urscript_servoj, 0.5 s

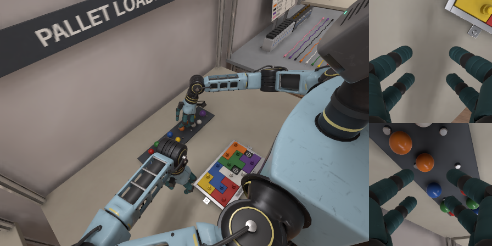R joints 54 29 -64 78 -113 68 67, 561 -79 937, 17 36 -92, -89 45 1, 35, tips 19 -26 131, 19 25 131, -19 25 131, -19 -25 131. L joints 82 60 -101 135 -105 80 -79, 326 174 993, -1 0 -100, -91 -42 1, 40, tips 18 28 131, 19 -28 131, -19 -28 131, -19 28 131. Torso joints 812. Base. Camera 92 326 1651, 49 -43 -76, -73 -68 -8
servoj([0.9353, 0.5007, -1.1207, 1.3629, -1.9653, 1.1811, 1.1726]) # right
rq_move(175) # right
set_thumb([0.019, -0.026, 0.131]) # right
set_index([0.019, 0.025, 0.131]) # right
set_middle([-0.019, 0.025, 0.131]) # right
set_ring([-0.019, -0.025, 0.131]) # right
servoj([1.4299, 1.0445, -1.7583, 2.3566, -1.8392, 1.4023, -1.3702]) # left
rq_move(164) # left
set_thumb([0.018, 0.028, 0.131]) # left
set_index([0.019, -0.028, 0.131]) # left
set_middle([-0.019, -0.028, 0.131]) # left
set_ring([-0.019, 0.028, 0.131]) # left
set_torso([0.812])
set_base([0.000, 0.000, 0.0000])

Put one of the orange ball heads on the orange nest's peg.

servoj([0.9263, 0.4728, -1.1174, 1.3352, -2.0048, 1.1312, 1.2371]) # right
set_thumb([0.019, -0.025, 0.132]) # right
set_ring([-0.019, -0.026, 0.131]) # right
servoj([1.4505, 1.2797, -1.6872, 2.2147, -1.7434, 1.4065, -1.2428]) # left
set_base([0.000, 0.000, 0.0002])
